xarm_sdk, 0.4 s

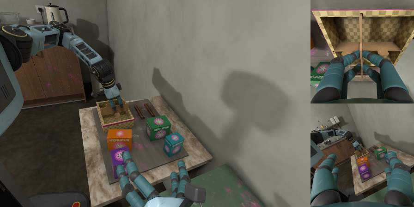R 503 -161 1055, -10 98 -16, 93 4 -36, 112, tips 19 -66 131, 19 66 131, -19 66 131, -19 -66 131. L 393 325 859, 25 7 -96, -29 96 0, 0, tips 19 5 130, 19 -7 130, -19 -7 131, -19 6 130. Base. Camera 452 -352 1360, 16 80 -57, 99 -13 10
right.set_servo_cartesian([502.8, -161.4, 1054.8, -114.3, -67.1, 28.4])
right.set_gripper_position(850)
right.move_thumb(18.6, -65.9, 131.2)
right.move_index(18.6, 65.7, 131.2)
right.move_middle(-18.6, 65.7, 131.2)
right.move_ring(-18.6, -65.7, 131.2)
left.set_servo_cartesian([392.5, 324.5, 859.4, -179.9, 15.4, -163.1])
left.set_gripper_position(0)
left.move_thumb(18.6, 5.0, 130.3)
left.move_index(18.6, -7.3, 130.4)
left.move_middle(-18.6, -6.6, 130.8)
left.move_ring(-18.6, 5.8, 130.2)
base.move(0.0, 0.0, 0.0)

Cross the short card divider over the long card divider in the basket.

left.set_servo_cartesian([392.6, 324.4, 837.0, -179.4, 15.3, -163.4])
left.move_thumb(18.6, -18.1, 116.3)
left.move_index(18.6, 26.8, 105.0)
left.move_middle(-18.6, 29.0, 103.9)
left.move_ring(-18.6, -26.5, 105.7)
base.move(-0.1, 0.0, 0.0)
